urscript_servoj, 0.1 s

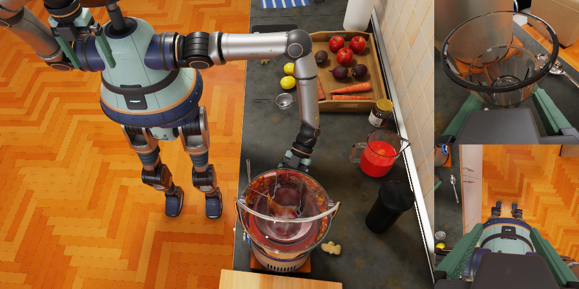R joints 154 -1 -98 57 -29 115 -112, 284 24 566, 0 0 -100, 0 -100 0, 80. L joints 157 77 135 91 50 39 29, 350 502 36, 70 -36 -62, -45 -89 1, 69. Torso joints 448. Camera 888 443 1119, -55 -14 -82, -9 99 -11
servoj([2.6868, -0.0242, -1.7083, 0.9884, -0.4984, 2.0106, -1.9505]) # right
rq_move(0) # right
servoj([2.7421, 1.3489, 2.3491, 1.5835, 0.8671, 0.6745, 0.5092]) # left
rq_move(36) # left
set_torso([0.448])

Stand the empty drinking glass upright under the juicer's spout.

servoj([2.6873, -0.0221, -1.7079, 0.9915, -0.4978, 2.0095, -1.9494]) # right
servoj([2.7620, 1.3946, 2.3952, 1.6030, 0.8999, 0.5750, 0.4883]) # left
rq_move(67) # left
